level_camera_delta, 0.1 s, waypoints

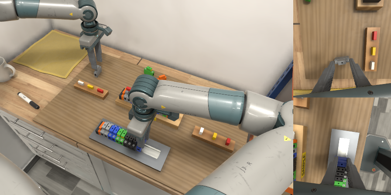R 12 659 350, 0 100 0, -43 0 -90, 25. L -210 659 751, -1 100 0, -29 0 -96, 44. Base. Camera 748, 3 77 64, 100 -4 0

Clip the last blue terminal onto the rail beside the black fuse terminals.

R494508502500500500475 L500500500 B500500500
